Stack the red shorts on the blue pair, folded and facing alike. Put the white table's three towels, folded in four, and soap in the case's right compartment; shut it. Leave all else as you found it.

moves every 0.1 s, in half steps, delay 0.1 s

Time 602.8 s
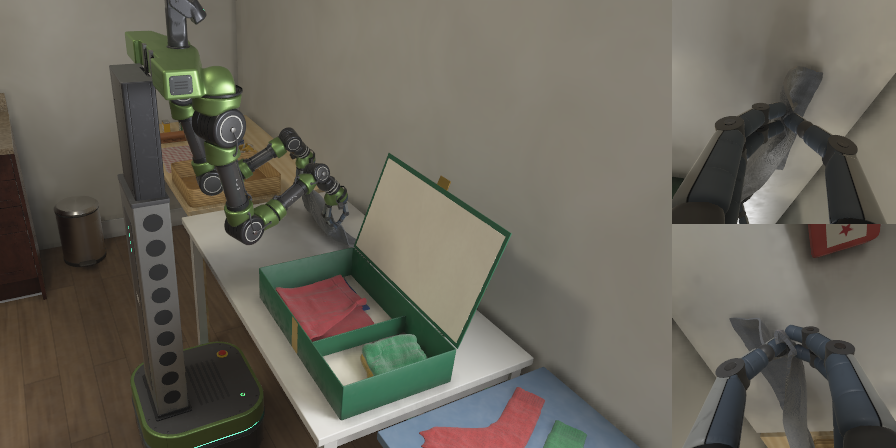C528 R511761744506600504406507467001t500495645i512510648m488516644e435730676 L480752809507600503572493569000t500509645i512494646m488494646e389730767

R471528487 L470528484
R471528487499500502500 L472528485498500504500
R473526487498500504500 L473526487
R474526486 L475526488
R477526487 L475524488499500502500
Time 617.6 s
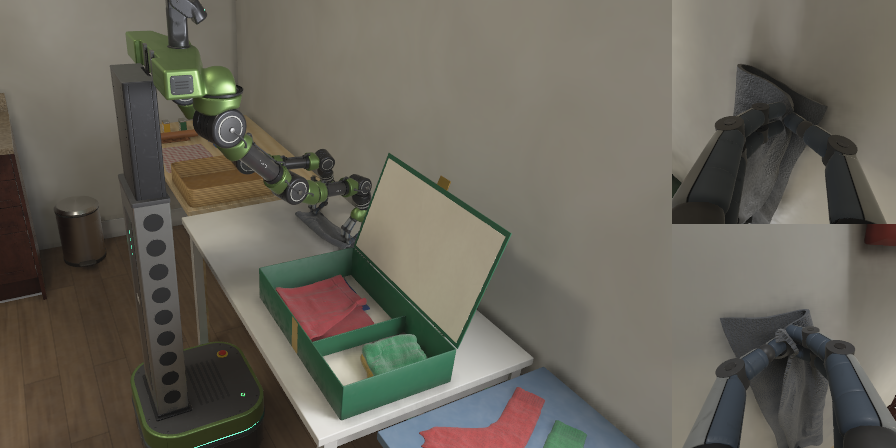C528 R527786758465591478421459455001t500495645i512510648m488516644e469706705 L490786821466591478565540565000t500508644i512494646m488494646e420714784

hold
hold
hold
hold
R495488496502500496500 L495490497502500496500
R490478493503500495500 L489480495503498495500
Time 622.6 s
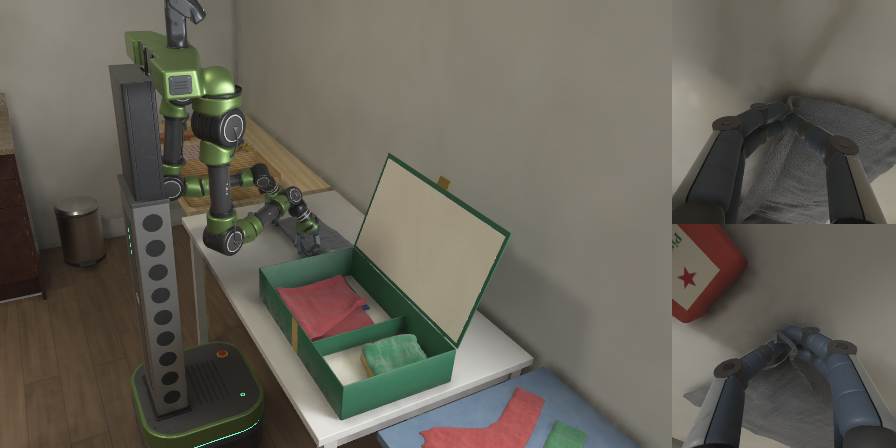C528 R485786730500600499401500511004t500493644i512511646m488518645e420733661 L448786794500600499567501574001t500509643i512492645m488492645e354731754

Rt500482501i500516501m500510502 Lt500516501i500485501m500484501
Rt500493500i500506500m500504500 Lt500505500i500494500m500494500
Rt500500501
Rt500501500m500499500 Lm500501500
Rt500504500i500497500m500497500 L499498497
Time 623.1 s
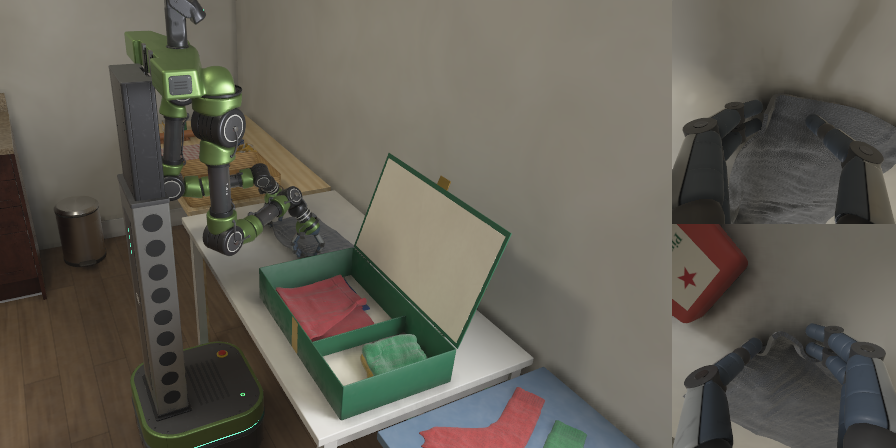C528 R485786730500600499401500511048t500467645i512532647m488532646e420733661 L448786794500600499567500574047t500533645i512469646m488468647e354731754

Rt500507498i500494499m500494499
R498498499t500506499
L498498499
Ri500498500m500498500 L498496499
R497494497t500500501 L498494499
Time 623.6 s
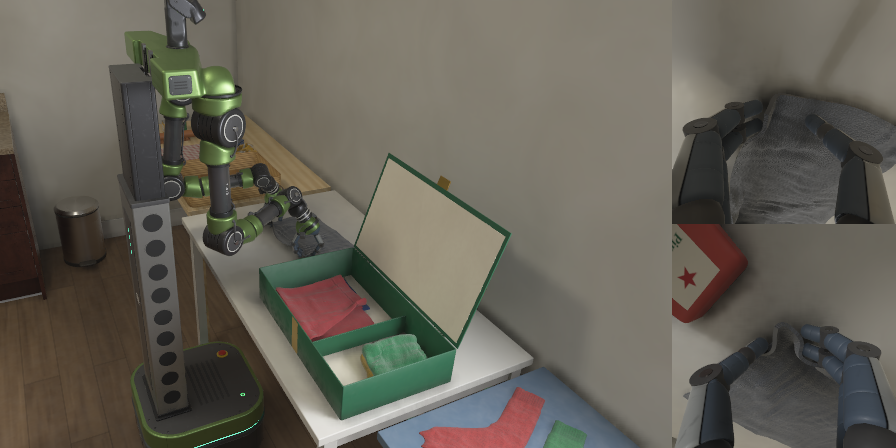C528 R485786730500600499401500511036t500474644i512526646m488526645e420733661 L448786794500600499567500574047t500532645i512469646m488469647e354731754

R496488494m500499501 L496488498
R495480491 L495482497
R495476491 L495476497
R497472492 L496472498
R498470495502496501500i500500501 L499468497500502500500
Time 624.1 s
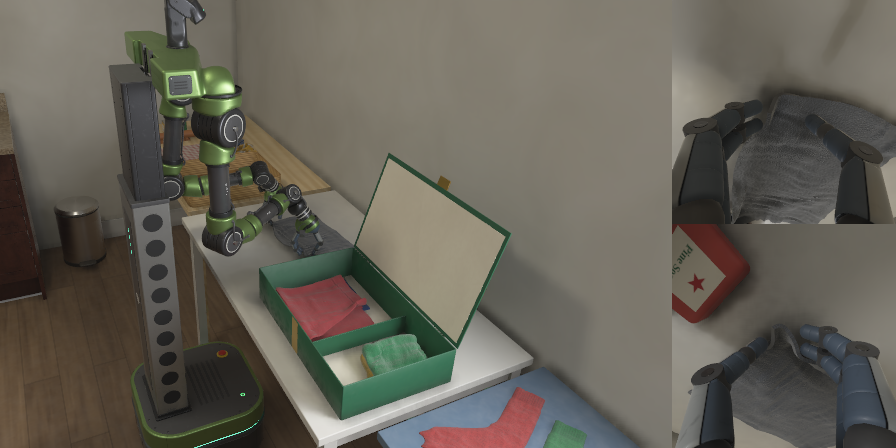C528 R485783729500600499401500511035t500473645i512526646m488525646e420733660 L448783794500600499567500574047t500532645i512469646m488469647e354731754

R500466500503490499500t500497500i500503501m500503500 L503466499500504500500
R504462506501482498500t500495500i500505500m500506500 L507462499500508500500
R506460511501478498500t500495500i500505500 L513460501502510501500
R510458516500476500500 L519458502503512499500
R511464518500474500500 L522462504502512501500
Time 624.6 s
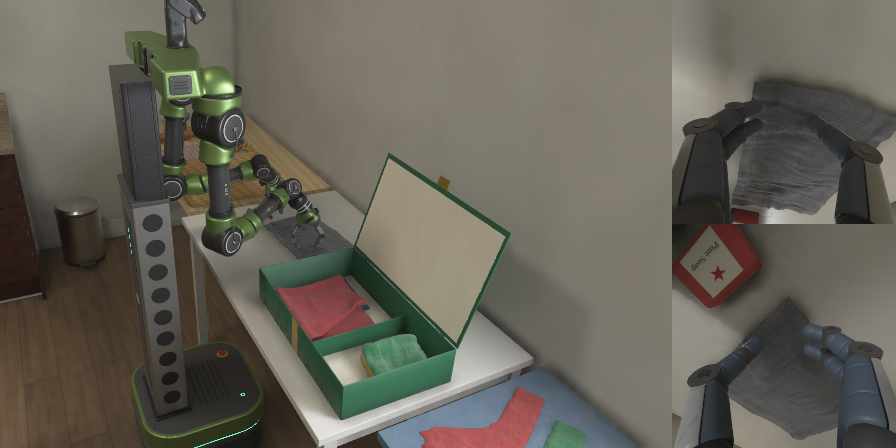C528 R485776730501600500400501503043t500469645i512529646m488530646e420733660 L449777794500600500570500571046t500532645i512469646m488469647e355731754

R514470522500474500500 L525470503500512500500
R516478523500474500500 L525478503500510500500
R520482524500474500500 L527482504500510500500
R521484525500472500500 L529486504500510500500
R524486529500472500500 L531486505500510500500
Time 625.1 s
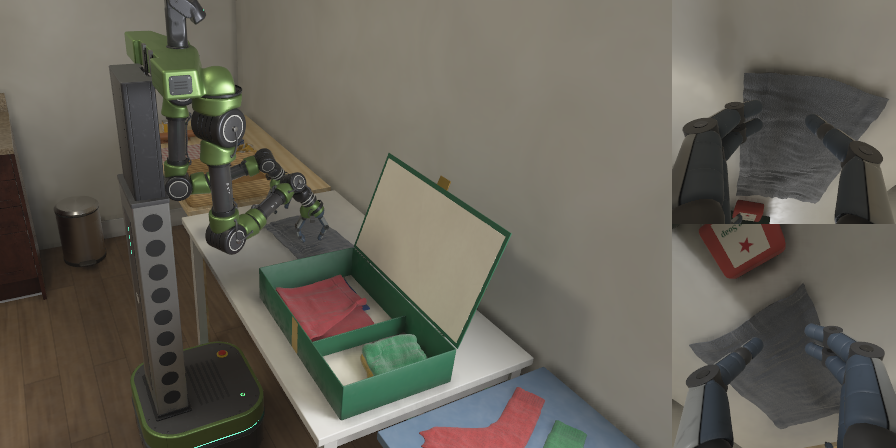C528 R489770735500600500402500482046t500468645i512531646m488531646e422733663 L455770794500600500576500565046t500532645i512469646m488469647e361732756

R524490529500474500500 L532488506500508500500
R526490530503476499500 L532490506500508500500
R527492528503478499500 L532492506501508498500
R527492528501478498500 L531494505501508498500
R525494527500480500500 L531494505
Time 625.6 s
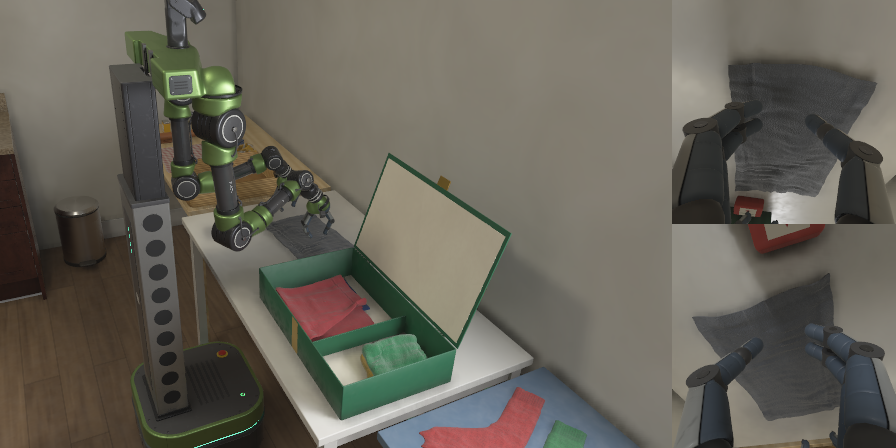C528 R495769741500600501406500465046t500468645i512531646m488531646e426732668 L462769796500600501580500560046t500532645i512469646m488469647e367733758

R523494526500482500500 L529496504500506500500
R524496524500484500500 L529496504500506500500
R524498524500484500500 L527496504500506500500
R519498520501486498500 L522498504
hold
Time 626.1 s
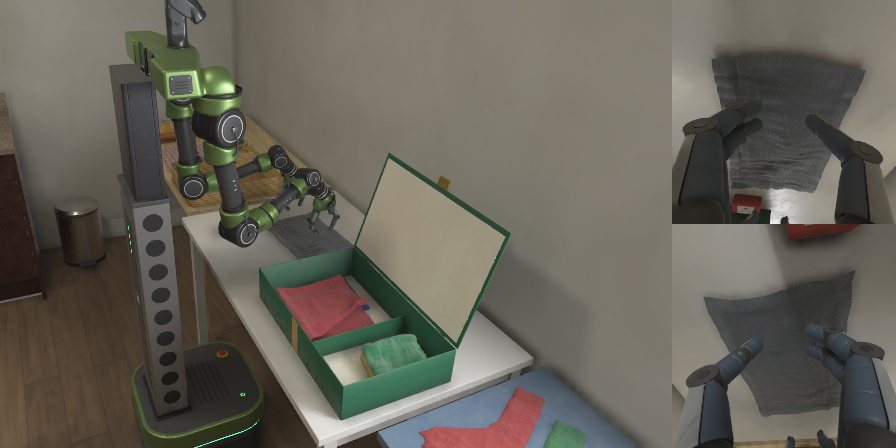C528 R500768747500600500412500453046t500468645i512531646m488531646e431731673 L468768797500600501582500557046t500532645i512469646m488469647e373733760

L504498500
R500498500
hold
hold
R497510501 L498512499
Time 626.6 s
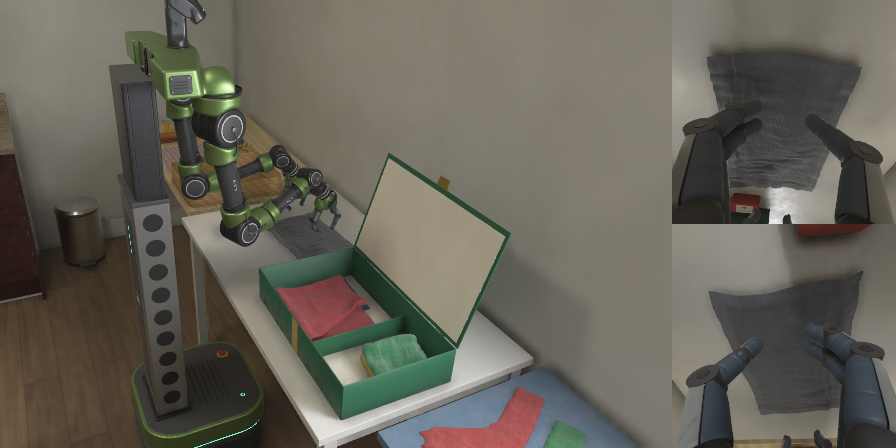C528 R501768748501600501413501451046t500468645i512531646m488531646e432731674 L469768797500600501583500556046t500532645i512469646m488469647e375733761

R497522503499498502500 L498524499500502500500
R495536502 L496538498
R494544504500496500500 L496544498
R492550503500496500500 L497550497498502499500
R492554503500496500500 L497554497
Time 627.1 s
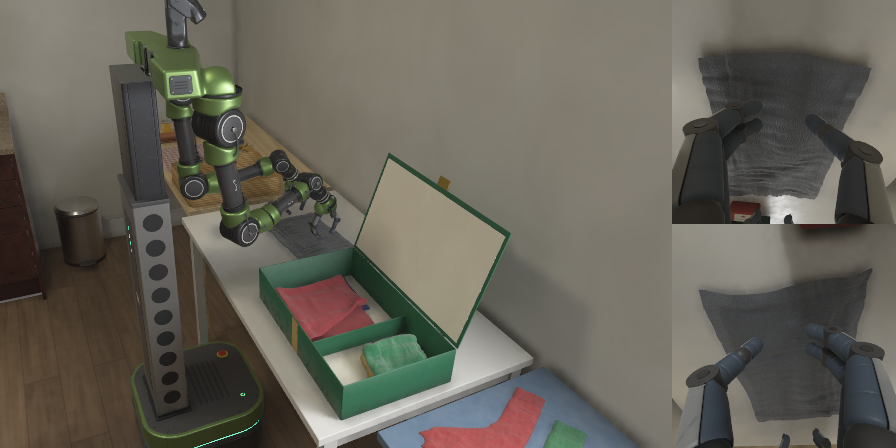C528 R501774749500600500414500449046t500468645i512531646m488531646e431731674 L469774797500600501583500556046t500532645i512469646m488469647e374733760

R494554504500496500500 L497554497
R494552504500496500500 L497552497
R495546502 L496546498
R495540502500498500500 L496538498
R496526500500498500500 L498524499
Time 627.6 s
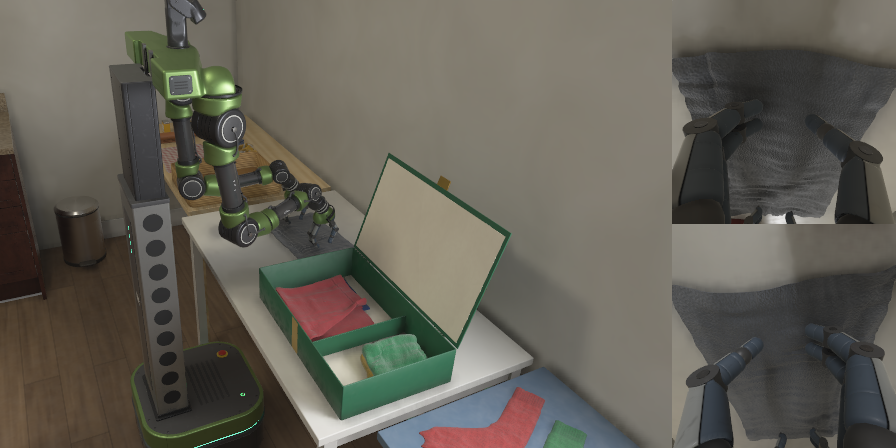C528 R500785750500600500415500447046t500468645i512531646m488531646e431731673 L469785797500600500584500555046t500532645i512469646m488469647e372733760

L498512499
hold
L499500497500502500500
hold
hold
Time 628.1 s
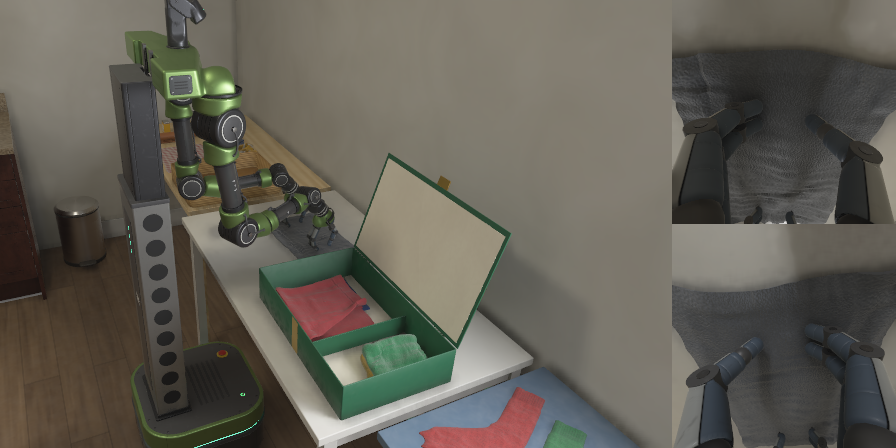C528 R499787750500600500415500447046t500468645i512531646m488531646e430731673 L469787797500600500584500555046t500532645i512469646m488469647e372733760

hold
R498500499
R498502499 L498502499
R498506499 L498504499
R498508499 L498506499
R498508499 L498506499
R498508499 L498508499
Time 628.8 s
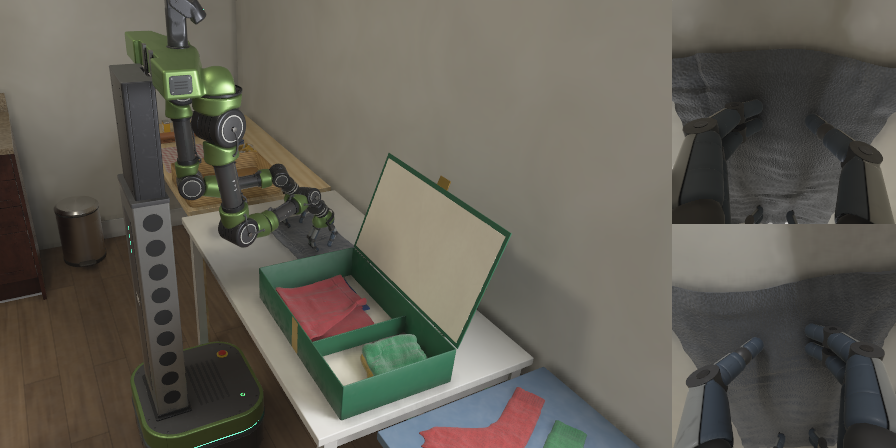C528 R499788750500600500415500447046t500468645i512531646m488531646e430731673 L469788797500600500584500554046t500532645i512469646m488469647e372733760

hold
hold
hold
R500504500t500505500i500495500m500496500 Lt500496500i500504500m500505500
L498504499
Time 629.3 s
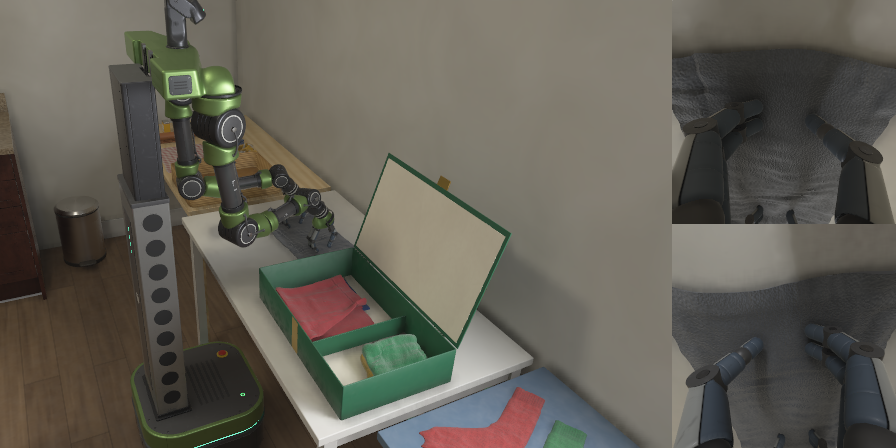C528 R499789750500600500415500447046t500468645i512531646m488531646e430731673 L469789797500600500584500554046t500532645i512469646m488469646e372733760

L498506499t500496500
R499504497t500505500i500495500m500496500 Lt500496500i500504500m500505500
R499506497t500505500m500496500 Lt500496500i500504500m500505500
Rt500505500i500496500m500496500 L500504500t500496500i500504500
Rt500505500i500496500m500496500 Lt500496500i500504500m500505500
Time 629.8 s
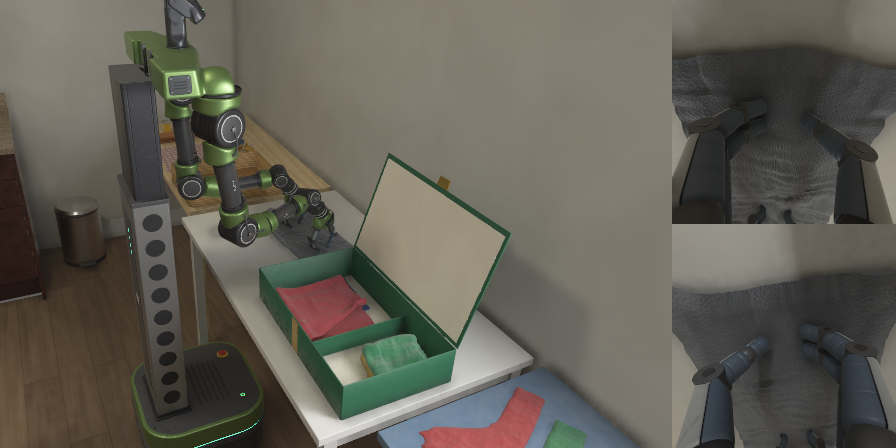C528 R499789750500600500415500447033t500475645i512525646m488526646e431731673 L469789797500600500584500554036t500527645i512473646m488475646e372733760

Rt500505500i500496500m500496500 Lt500496500i500504500
Rt500505500i500496500m500496500 L498506499t500496500i500504500m500504500
Rt500505500i500496500m500496500 Lt500496500i500504500m500504500
Rt500505500i500496500m500496500 Lt500496500i500504500m500504500
Rt500505500i500496500 L496504498t500496500i500504500m500504500
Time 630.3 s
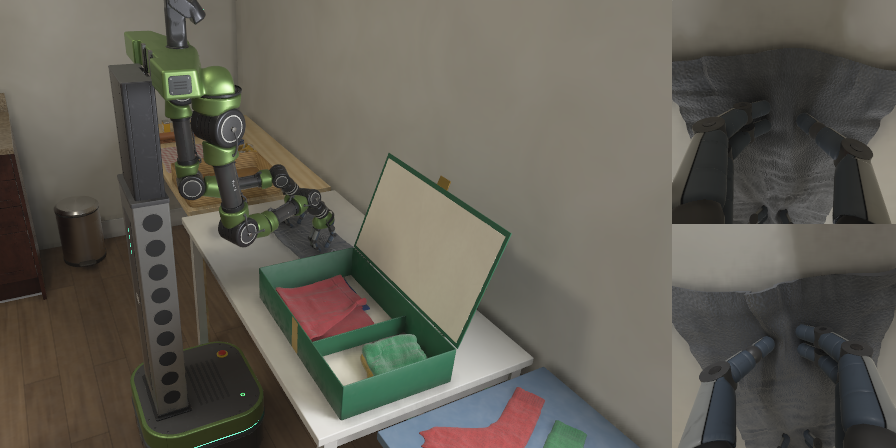C528 R499789750500600500415500447023t500481645i512521646m488521646e431731673 L469789797500600500584500554027t500522645i512477646m488479646e372733760

Rt500505500i500496500m500496500 Lt500496500i500504500m500504500
Rt500505500i500496500 Lt500496500i500504500m500504500
Rt500505500i500496501m500497501 L498506499t500496500i500504500m500504500
Rt500505500i500496501m500497501 Lt500496500m500504500
Rt500505500i500496500m500496500 Lt500496500i500504500m500504500
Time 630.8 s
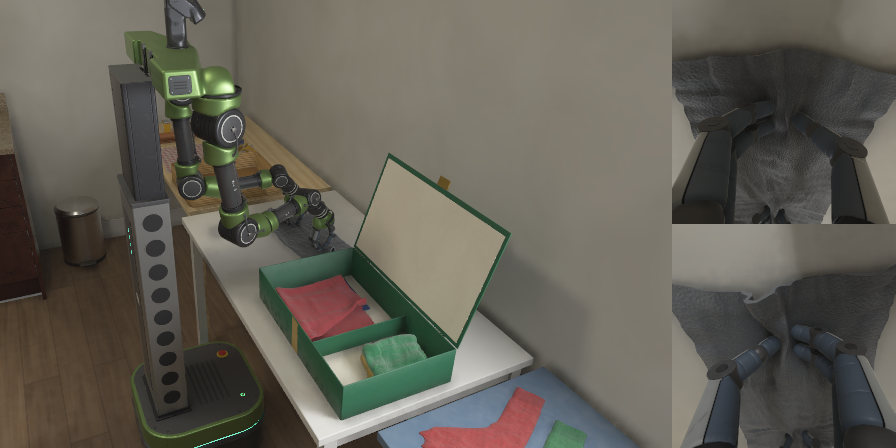C528 R499789750500600500415500447012t500488645i512516646m488518646e431731673 L469789797500600500584500554018t500518645i512481646m488484646e372733760

Rt500505500i500495500m500495500 Lt500496500m500504500
Rt500505500i500494500m500495500 Lt500496500i500504500m500504500
Rt500505500 Lt500496500i500504500m500505500
Rt500501500i500494500m500495500 L498504499t500496500i500504500
Rt500500499i500499499m500494500 Lt500495500i500504500m500505500
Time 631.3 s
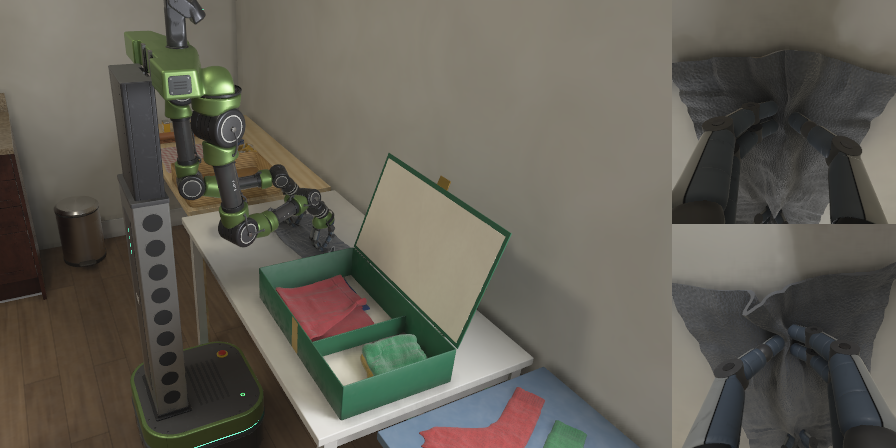C528 R499789750500600500415500447004t500492646i512513648m488514647e431731673 L469789797500600500584500554010t500513645i512485646m488487647e372733760

Lt500499500i500504500m500505500
R498506499m500493499 Li500504501m500506500
Rt500506498i500495499m500495498 Lt500500499i500505500m500503499
Rt500517492i500486495m500487494 Li500505500m500501499
Rt500526484i500479490m500479489 Li500506499
Rt500528481i500477488m500477487 L498506499i500506500
Rt500527482m500477488 Lt500499500i500501500
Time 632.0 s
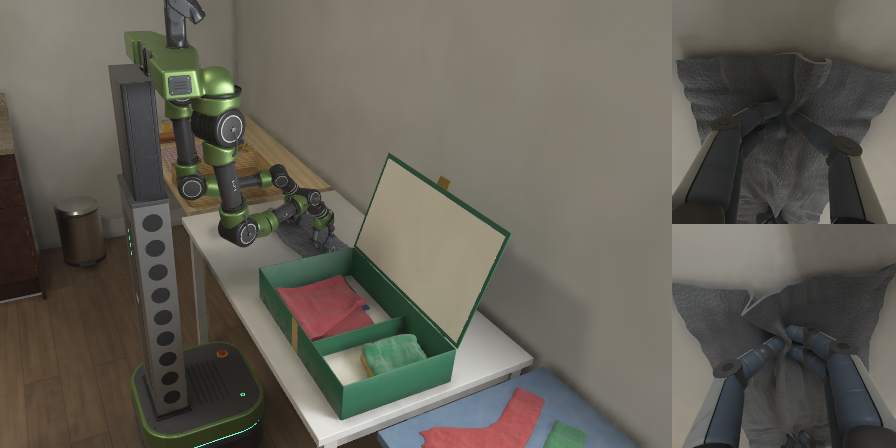C528 R499789750500600500415500447000t500493645i512510646m488509646e431731673 L469789797500600500584500554008t500514646i512490647m488490647e372733760

R499504497t500526483 Lt500488495i500509496m500509497
Rm500478489 Lt500477488i500517491m500517492
R499506497 Lt500470482i500523487m500523488
Li500521489
Lm500520490
Lt500473484
hold
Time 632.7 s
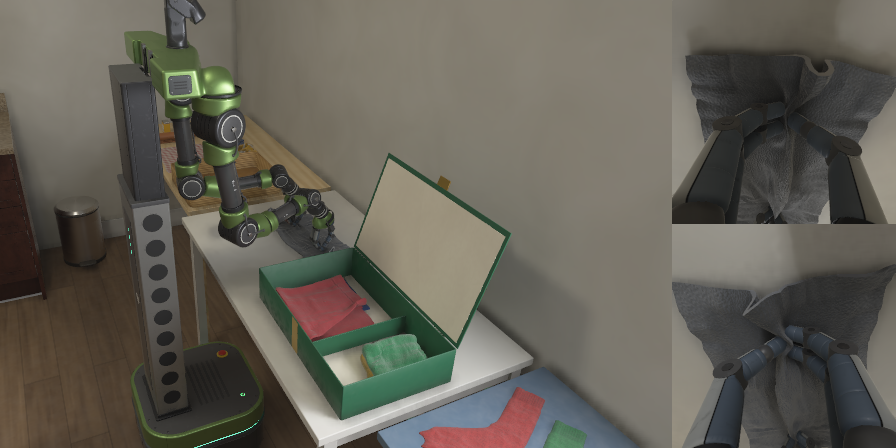C528 R499789750500600500415500447000t500494644i512510646m488509646e431731673 L469789797500600500584500554002t500512644i512493645m488493645e372733760

L498506499
hold
hold
L496506498
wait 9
R499504497
hold
hold
R499496497 L496498498
R499486497 L496488498
R499478497 L498480499
R499470497 L498472499
R497464497 L498466499
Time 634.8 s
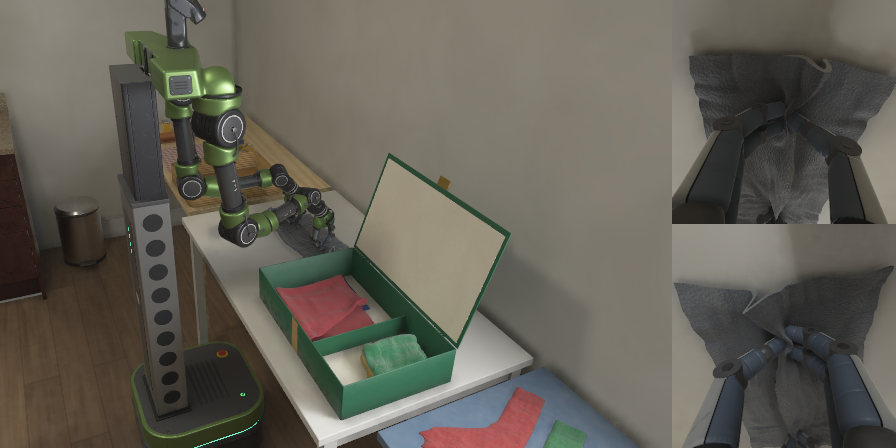C528 R499788750500600500415500447000t500494644i512509646m488509646e431731673 L469788797500600500584500554002t500512644i512493645m488493645e372733760

R499460497 L497462501
R499458497 L497458501
R501456498 L497456501
R501454498 L500454500
R501450498 L500452500
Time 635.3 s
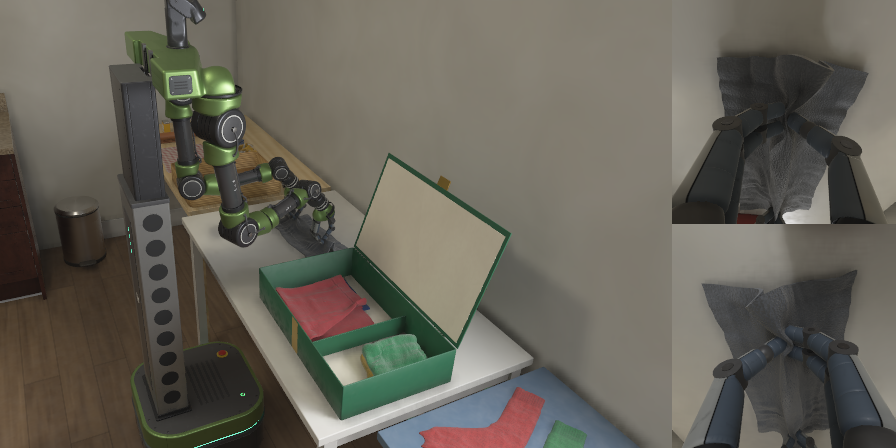C528 R499780749500600500416500447000t500494644i512509646m488509646e431731673 L469780797500600500584500554002t500512644i512493645m488493645e372733760

R501450498 L500450500
R501450498 L499450502
R503450499 L499452502
R503452499 L501452503
R503454499 L501456503
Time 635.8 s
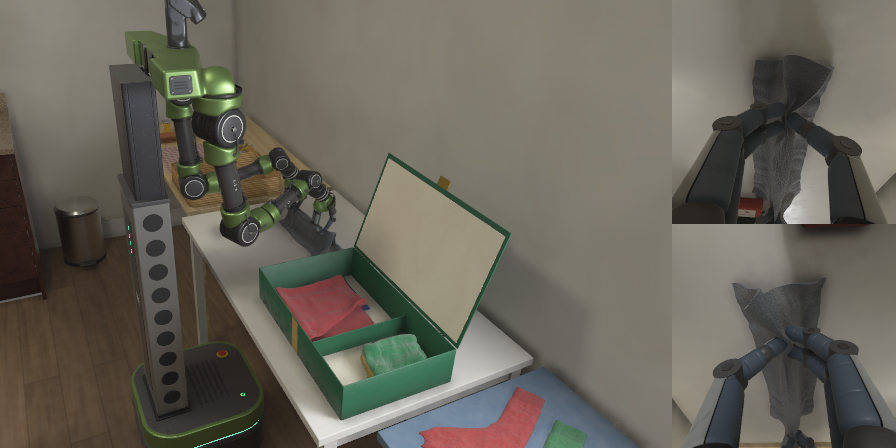C528 R500770749500600500416500446000t500494644i512509646m488509646e432731675 L469770798500600500584500554002t500512644i512493645m488493645e374733761

R503458499 L501458503
R503462499 L501462503
R503466499 L499464502
R503468499 L499468502
R503470499 L499470502
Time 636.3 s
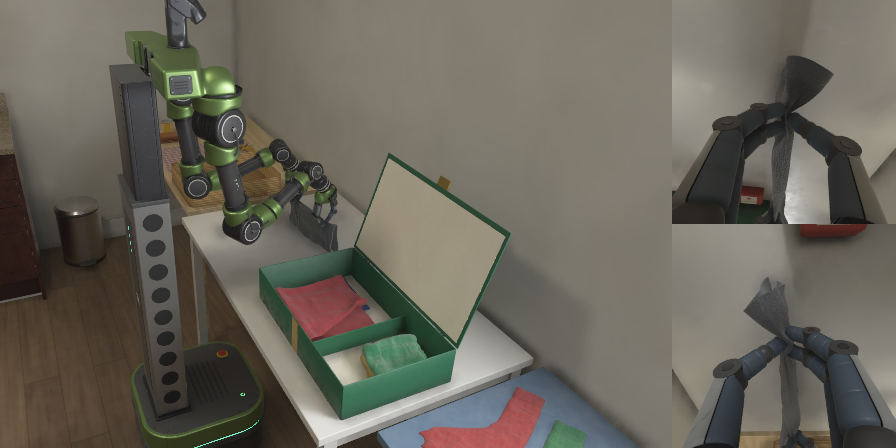C528 R501761750500600500416500446000t500494644i512509646m488509646e433731677 L469762798500600500584500554002t500512644i512493645m488493645e377732762

L500478500
R501488498 L500488500
hold
hold
hold
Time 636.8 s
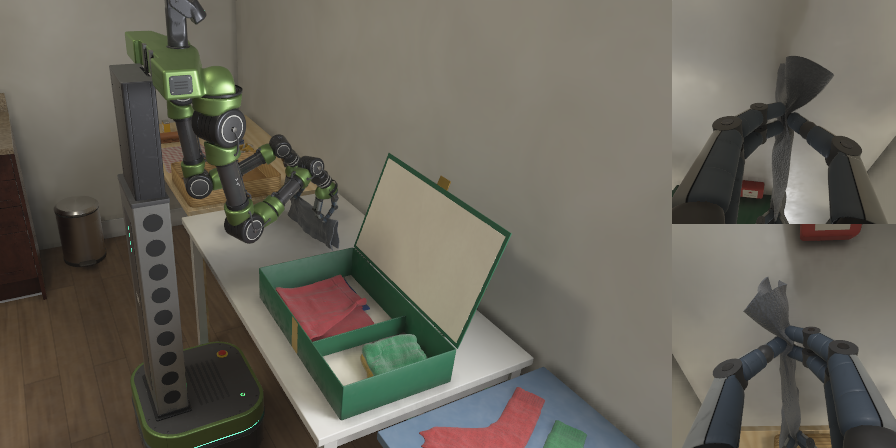C528 R501758750500600500416500446000t500494644i512509646m488509646e435730678 L470758798500600500584500554002t500512644i512493645m488493645e378732762

hold
hold
hold
hold
hold
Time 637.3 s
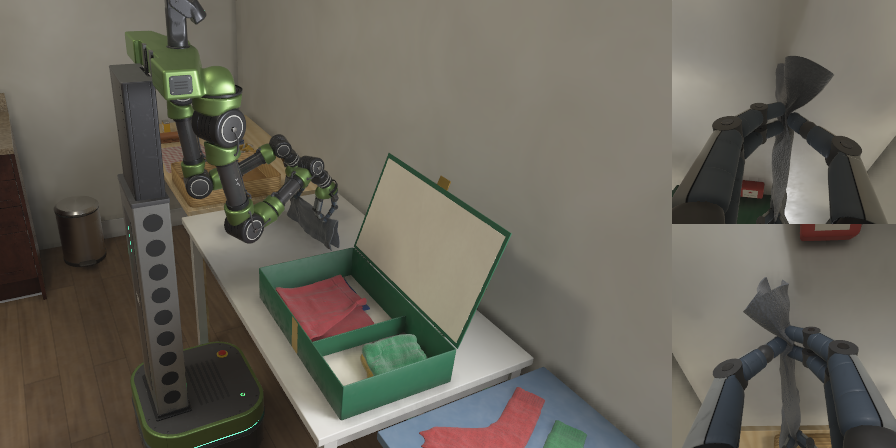C528 R501757750499600500416500446000t500494644i512509646m488509646e435730678 L470758798500600500584500554002t500512644i512493645m488493645e378732762

hold
hold
hold
hold
R495508496502502496500 L495508497503498497500
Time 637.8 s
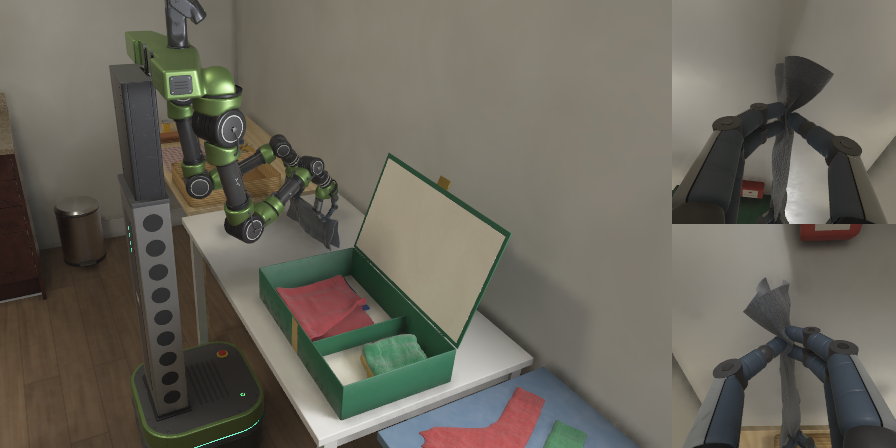C528 R501757750499600500416500446000t500494644i512509646m488509646e435730678 L470758798500600500584500554002t500512644i512493645m488493645e379732762

R492516494503504495500 L492516494504496495500
R488524492505504494500 L489522491505494494500
R485526493506504492500 L487524490506494492500
R484526491506504492500 L485526489506494492500
R481528489504502491500 L483526488506498492500
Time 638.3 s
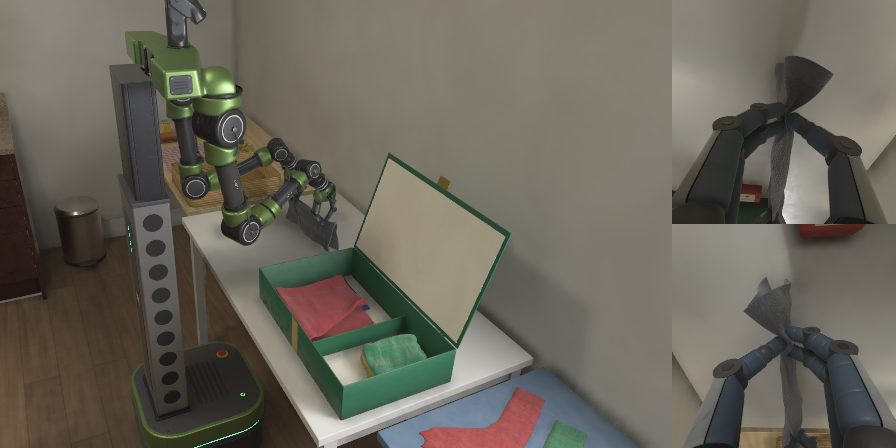C528 R500761749503600502415503448000t500494644i512509646m488509646e432731675 L469761797503600502583497556002t500512644i512493645m488493645e374733761

R478526486503500493500 L480526486505498494500
R476528485503500493500 L476526485505500494500
R473526483506500492500 L473528483503500493500
R469528481506500492500 L470528480504500491500
R466528478506500492500 L466528478504500491500
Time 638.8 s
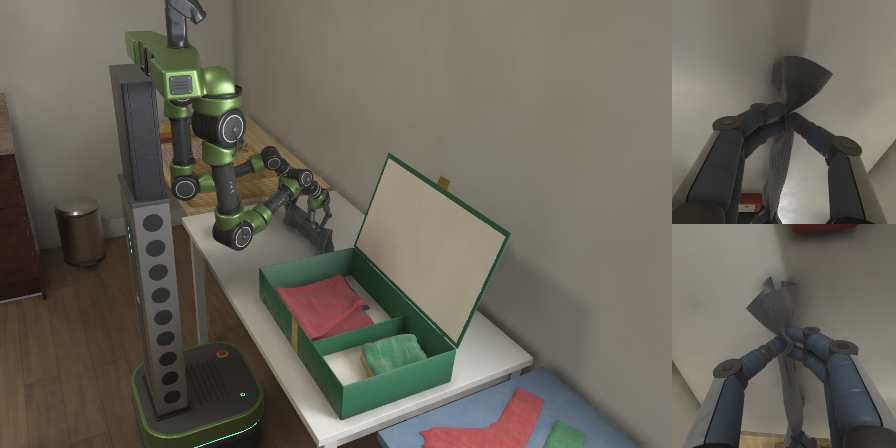C528 R496766747508600505414510449000t500494644i512509645m488509646e426732668 L465766795508600506582490557002t500512644i512493645m488493645e365733758

R465530475506500492500 L464528477506500492500
R465530475506500492500 L463530476506500492500
R464532477507500490500 L464532477507500490500
R464532477507500490500 L464532477507500490500
R464532477507500490500 L466532478507500490500
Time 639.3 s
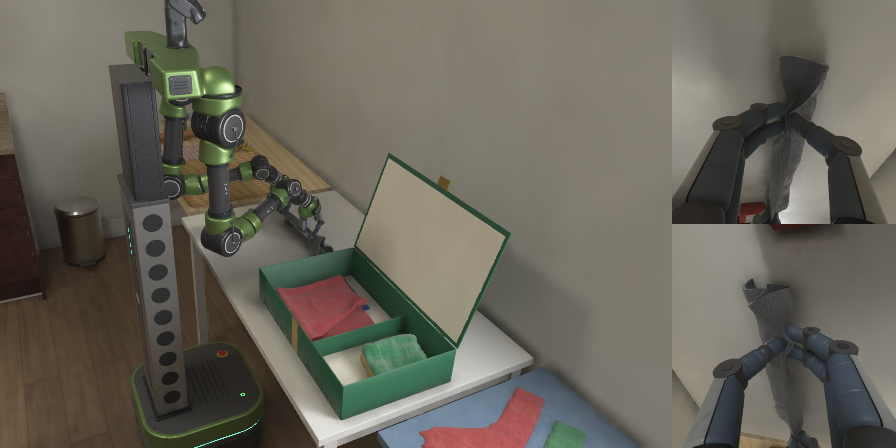C528 R489773743514599509415517450000t500494644i512509645m488509646e419733658 L458773790514599509581483557002t500512644i512493645m488493645e353731755

R466532478506500492500 L466532478506500492500
R468530479506500492500 L468532479506500492500
R469528481506500492500 L469528481506500492500
R472526480506500492500 L469526481504500491500
R471524482504500491500 L471522482504500491500
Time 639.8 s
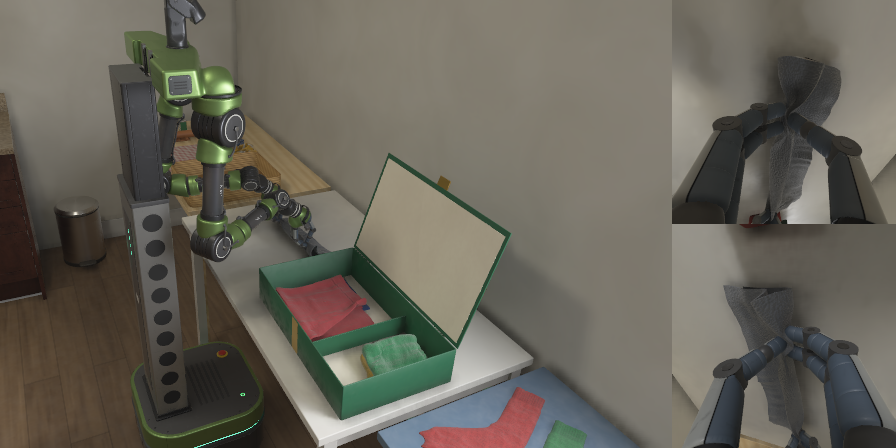C528 R483779738521597513416525451000t500494644i512509645m488509646e413731648 L452779786520597514580476556001t500512644i512493645m488494645e341728754

R473522481503500493500 L473520483506500492500
R474518484505498494500 L474518484506500492500
R474518484505498494500 L476518485505500494500
R476514485506500492500 L476516485503500493500
R478514486503500493500 L478514486503500493500
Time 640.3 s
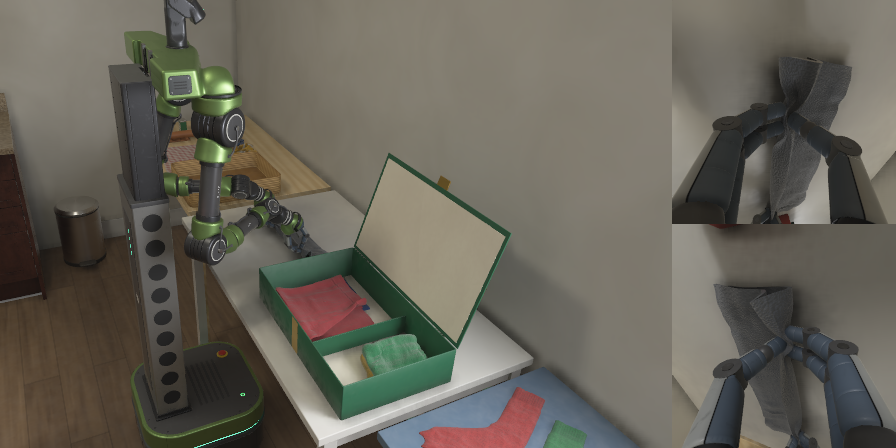C528 R477784735526595517418531451000t500494644i512509645m488509646e410730640 L446784783526595517578469554001t500512644i512493645m488494645e333725756

hold
Ri500479490 L492504494
R496500498
R498500499
hold
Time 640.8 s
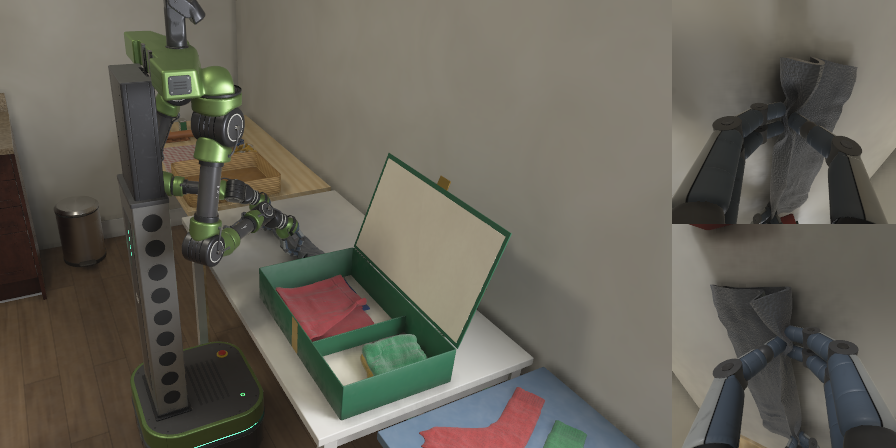C528 R475785733529594518419534452000t500494644i512509645m488509646e410729637 L444785781529594518577466554001t500512644i512493645m488494645e329724757

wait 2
R498500499503500499500t500525484m500479489 L498500499i500520490m500519490
R497500497t500516490i500487494m500486493 L496500498502500501500t500481490i500512494m500511494
R495500496499500502500t500498498i500501499m500501498 L495500497501500503500t500497497i500497499m500497499
R494500495496500505500t500485501i500511501m500511501 L494500495497500505500t500509501i500487502m500487502
R492502494494500508500t500483502i500513501m500513501 L492500494494500508500t500511501i500485501m500485502
